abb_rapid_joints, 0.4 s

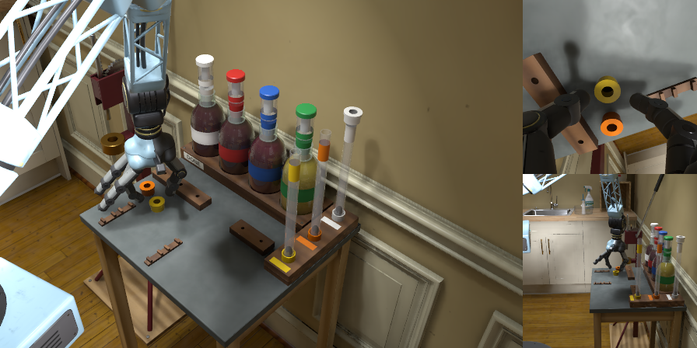R joints 6 53 25 110 -42 27 -91, 648 155 54, -2 2 -100, -76 64 3, 50, tips 0 -37 176, 30 125 156, 0 36 178, -30 125 156. Torso joints 558. Camera -108 -548 935, 68 37 -63, 49 -87 1
MoveAbsJ [5.6,53.2,24.7,109.5,-42.1,27.4,-90.9], vmax, fine, tool0;
g_MoveTo 50.1;
Set_thumb [0.0,-37.5,175.9];
Set_index [30.3,125.1,156.4];
Set_middle [0.0,35.9,177.7];
Set_ring [-30.3,125.0,156.5];
Set_torso [557.7];

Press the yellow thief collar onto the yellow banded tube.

MoveAbsJ [5.7,53.5,24.6,109.6,-42.4,26.8,-90.9], vmax, fine, tool0;
g_MoveTo 50.6;
Set_thumb [0.0,-38.4,175.6];
Set_index [30.3,125.0,156.5];
Set_middle [0.0,36.7,177.5];
Set_ring [-30.3,125.1,156.4];
